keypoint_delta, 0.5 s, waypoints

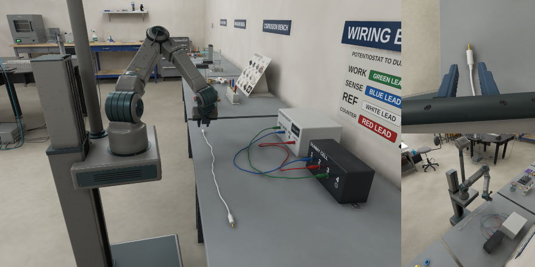R 9 463 1187, -6 77 63, 100 0 9, 30. Base. Camera 1375, 0 40 92, 100 1 0

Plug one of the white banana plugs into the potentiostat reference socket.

R501547535499500499499499500 B500500500
